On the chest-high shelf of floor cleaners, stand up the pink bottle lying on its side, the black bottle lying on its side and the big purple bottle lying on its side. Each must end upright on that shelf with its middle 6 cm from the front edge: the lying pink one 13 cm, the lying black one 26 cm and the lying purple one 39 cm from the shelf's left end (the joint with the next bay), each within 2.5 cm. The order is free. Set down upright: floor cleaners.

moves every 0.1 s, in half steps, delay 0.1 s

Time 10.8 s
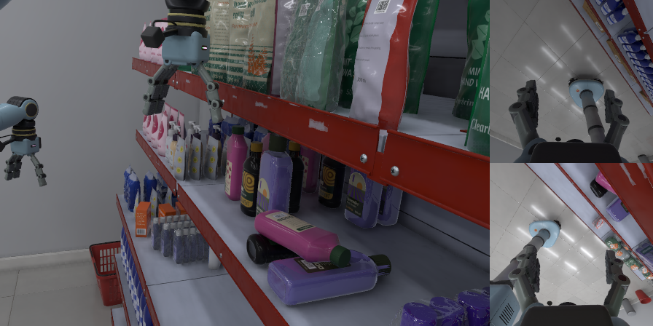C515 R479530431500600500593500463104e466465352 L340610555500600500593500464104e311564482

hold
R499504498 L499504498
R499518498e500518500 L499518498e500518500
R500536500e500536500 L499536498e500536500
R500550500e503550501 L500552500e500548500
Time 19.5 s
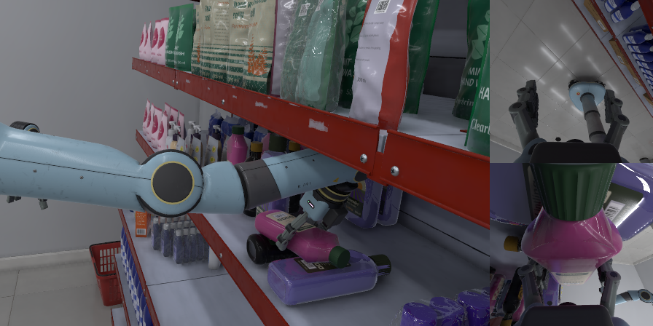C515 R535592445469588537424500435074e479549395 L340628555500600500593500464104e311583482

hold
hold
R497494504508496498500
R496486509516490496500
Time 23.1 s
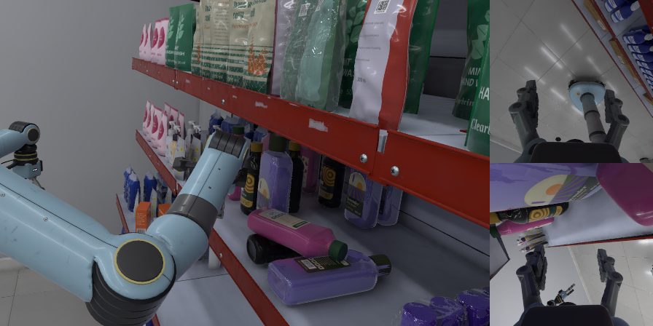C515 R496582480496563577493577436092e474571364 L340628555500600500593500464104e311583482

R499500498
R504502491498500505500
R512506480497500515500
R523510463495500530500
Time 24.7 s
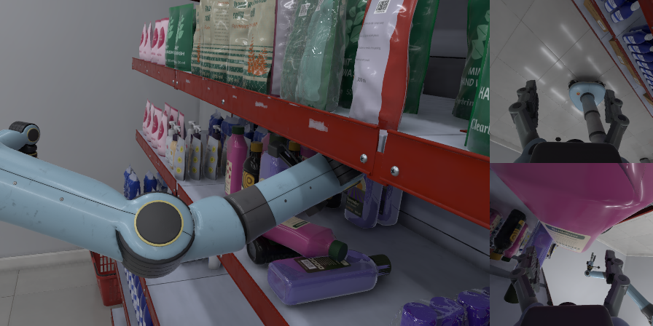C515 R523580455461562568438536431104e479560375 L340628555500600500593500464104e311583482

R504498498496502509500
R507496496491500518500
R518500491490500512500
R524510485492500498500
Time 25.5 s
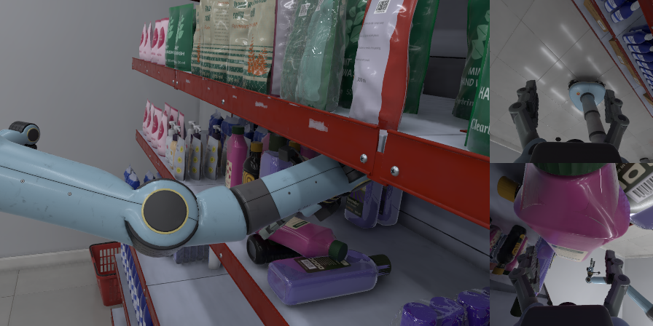C515 R529584451464572560436528428104e479558383 L340628555500600501593500464104e311583482

R514530497479508482500
R511520494485504488460
R506510494492502493460
R502504499496502497460
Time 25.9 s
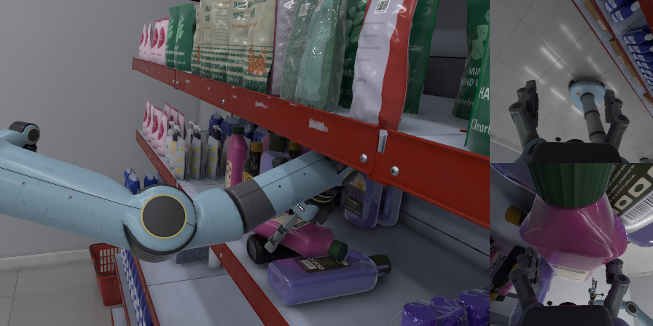C515 R532591451477584549436524428102e479560383 L340628556500600500593500464104e311583482

R500500500500500500460
R499498498500500500460
R500498500500500500490
R500498500500500500490
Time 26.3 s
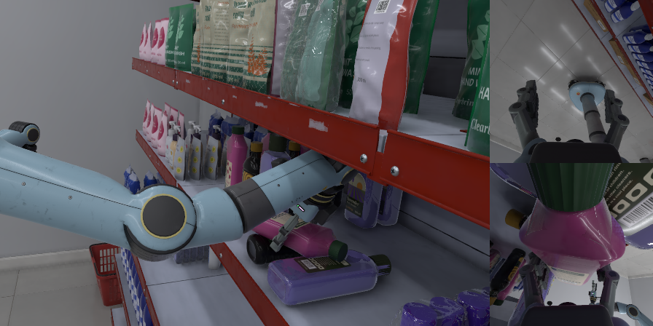C515 R533592451477585548435524427074e479560384 L340628555500600500593500464104e311583482

R500498500500500500490
hold
hold
hold
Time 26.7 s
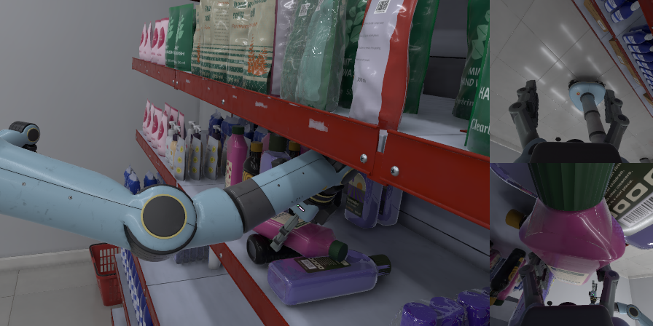C515 R533592451477585548435524428074e479560384 L340628555500600500593500464104e311583482

hold
hold
hold
R497498499
hold
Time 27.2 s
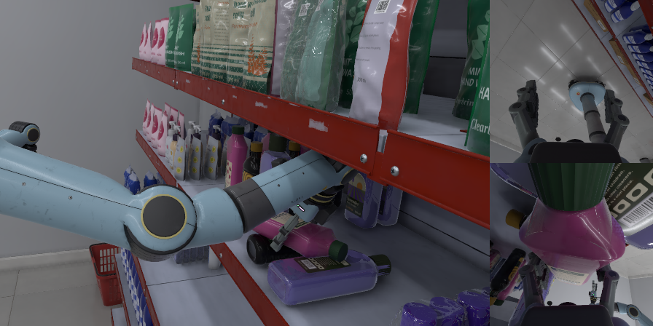C515 R533592451478585548435524428074e479560384 L340628555500600500593500464104e311583482

hold
hold
R493492499506496499500
R485484501512490498500
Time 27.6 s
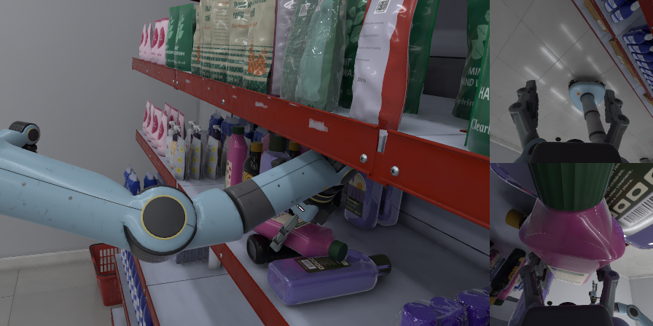C515 R533592451478585548435524428074e479560383 L340628555500600500593500464104e311583482

R476476501519486497500
R470470500522484495500
R470468503522484495500
R472470503520486496500
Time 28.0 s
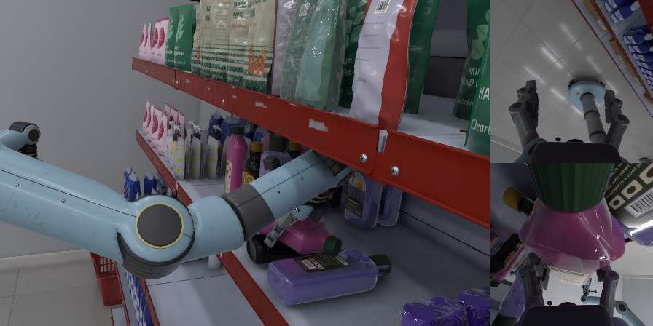C515 R528588452475578557444536426074e479561376 L340628556500600500593500464104e311583482

R481480503512492498500
R491490500506496499500
hold
hold
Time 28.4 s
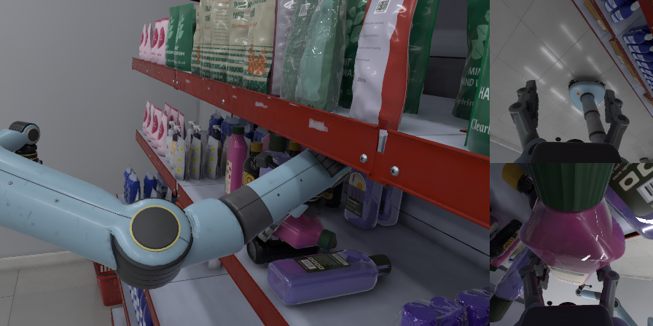C515 R525585452473574561448542426074e479561370 L340628556500600500593500464104e311583482

hold
R499496498
R494492501504498498500
R487488505509494495500
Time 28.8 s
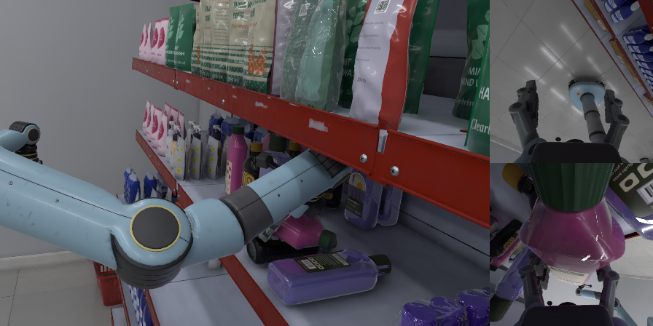C515 R525585452473574561448542426074e479561370 L340628556500600500593500464104e311583482

R474482511516488492500
R462480518523484488500
R446482531529482482500
R433486545533480476500
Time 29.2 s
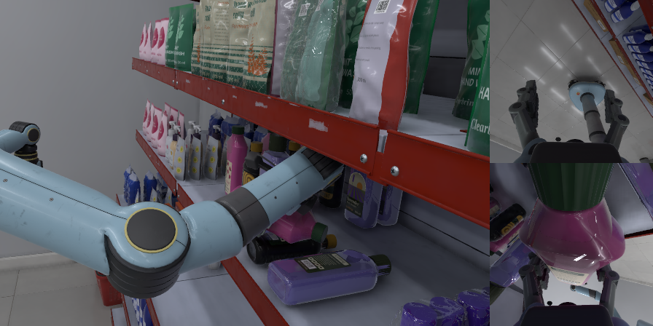C515 R520583456472568568458555428074e479560365 L340628555500600500593500464104e311583482

R422492553529480469500
R414500559521484462500
R416502560512488459500
R424498558506492456500
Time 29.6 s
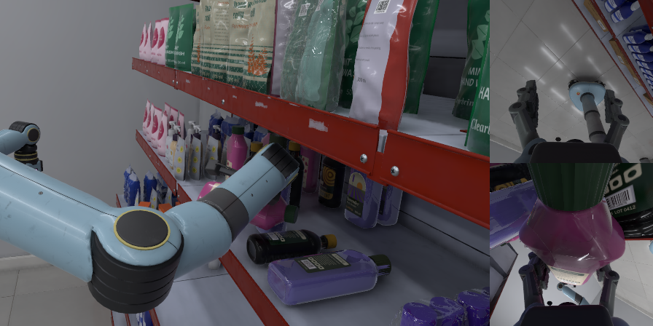C515 R504583467478562576481573435074e478558355 L340628555500600500593500464104e311583482

R439492555502496456500
R452488555502498456500
R463486558503498458500
R473486564502500456500
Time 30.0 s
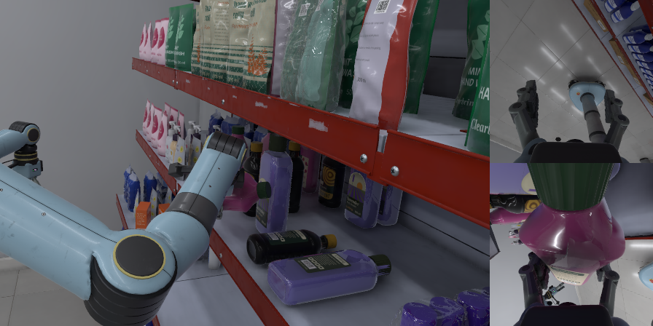C515 R493583479495565576507576435074e475568360 L340628555500600500593500464104e311583482

R479484572501500454500
R487482582498500454500
R490482589495498453500
R492482592493498452500
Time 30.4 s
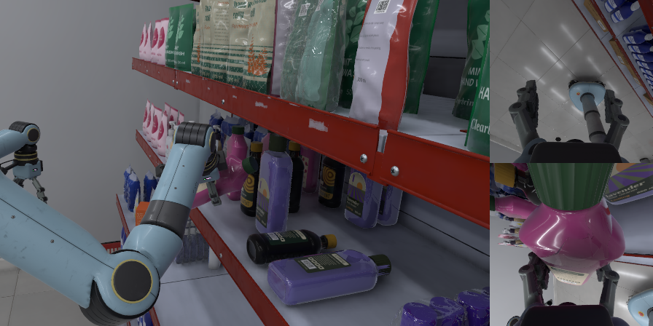C515 R489580494515564575530570435074e465585382 L340628555500600501593500464104e311583482

R495486593490500451500
R495488593487500450500
R494494591485498451500
R492496588484498452500
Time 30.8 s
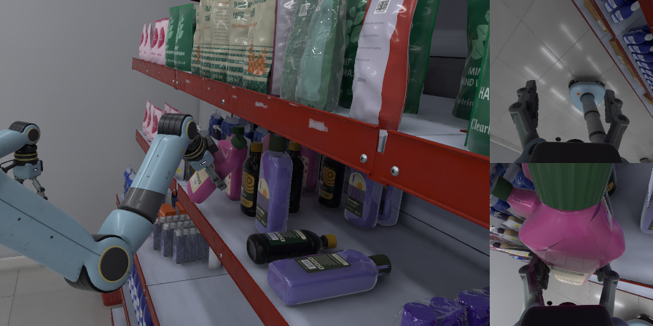C515 R488579513536561570552550430074e447592410 L340628556500600501593500464104e311583482

R490502584482498453500
R489506583480498454500
R488508576479498457500
R489508565480498463500
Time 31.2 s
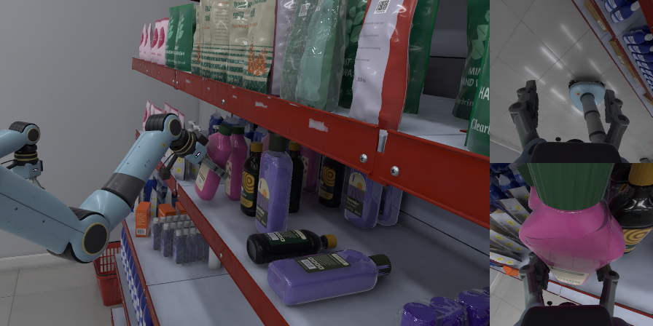C515 R487581530554556563564521426074e431589429 L340628556500600501593500464104e311583482

R490506550485498472500
R493504538489498479500
R494500523493498486500
R496498509
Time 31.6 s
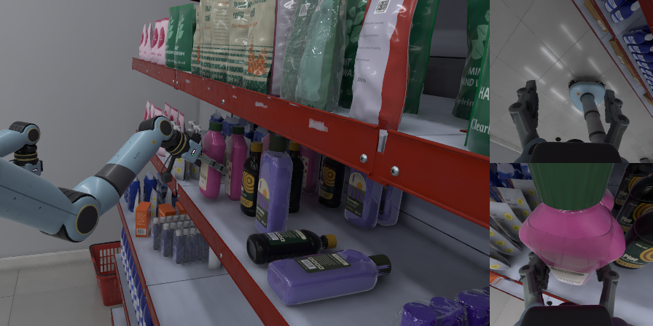C515 R486582541563552558567501426074e423583438 L340628556500600500593500464104e311583482

hold
hold
hold
hold
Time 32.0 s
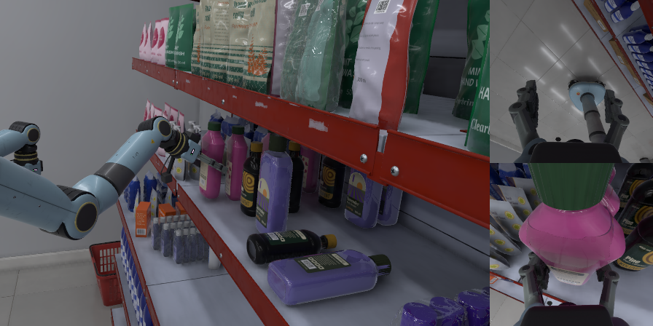C515 R486583541564551558567499426074e422582439 L340628556500600500593500464104e311583482

hold
R498496496
hold
hold
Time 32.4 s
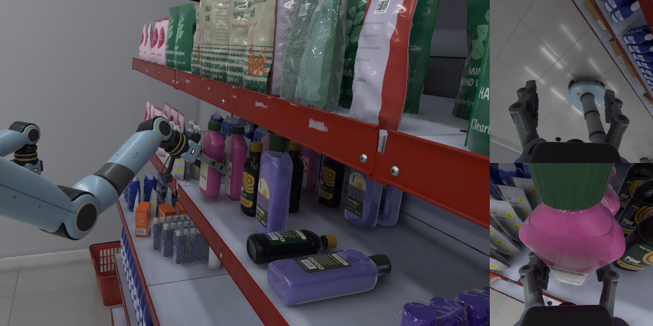C515 R486583541564551558567499426074e422582439 L340628556500600500593500464104e311583482

hold
R498498496
R498502496
R498506496
